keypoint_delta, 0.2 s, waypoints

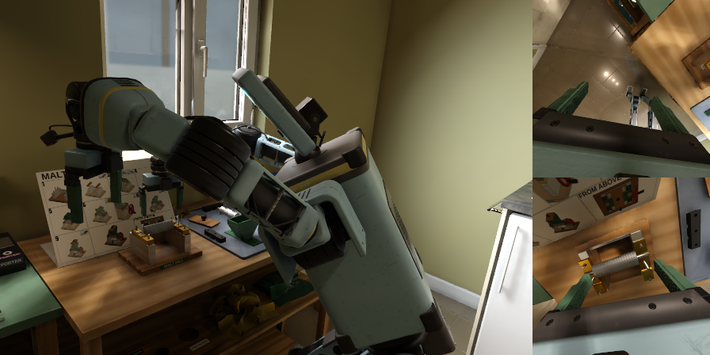R -310 467 1172, 0 100 0, 79 0 61, 110. L -318 289 718, 0 100 0, 23 0 97, 110. Base. Camera 627, 2 28 96, 100 -7 0

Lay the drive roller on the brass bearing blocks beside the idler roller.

R518502534488499518511499483 L500500500 B500500500
